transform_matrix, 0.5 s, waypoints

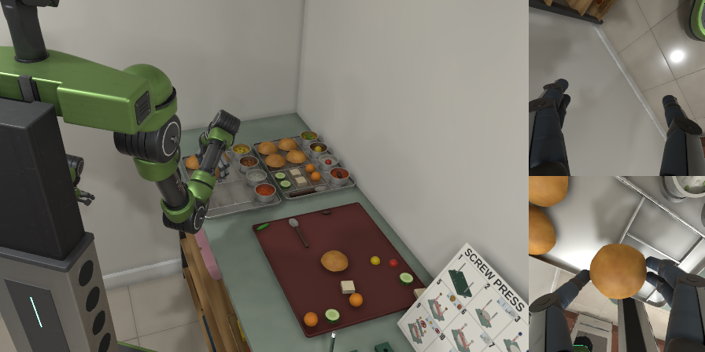R 562 -186 924, 0 0 -100, -37 -93 1, 75, tips 0 -45 145, 12 47 147, -12 47 146. L 414 294 734, 37 7 -93, -93 11 -36, 126, tips 0 75 145, 12 -74 147, -12 -74 147. Base. Camera -820 -727 2002, 78 20 -59, 26 -96 3
right matrix: 0.928 -0.372 -0.004 0.562 -0.372 -0.928 -0.005 -0.186 -0.002 0.006 -1.000 0.924; gripper: 0.075; thumb: 0.000 -0.045 0.145; index: 0.012 0.047 0.147; middle: -0.012 0.047 0.146
left matrix: -0.072 -0.927 0.368 0.414 -0.992 0.106 0.072 0.294 -0.106 -0.359 -0.927 0.734; gripper: 0.126; thumb: 0.000 0.075 0.145; index: 0.012 -0.074 0.147; middle: -0.012 -0.074 0.147
base: 0.000 0.000 0.000

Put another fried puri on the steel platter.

right matrix: 0.969 -0.245 -0.001 0.601 -0.245 -0.969 0.004 -0.132 -0.002 -0.004 -1.000 0.917; gripper: 0.071; thumb: 0.000 -0.043 0.145; index: 0.012 0.046 0.147; middle: -0.012 0.045 0.146
left matrix: -0.072 -0.927 0.368 0.414 -0.992 0.106 0.072 0.294 -0.105 -0.360 -0.927 0.734
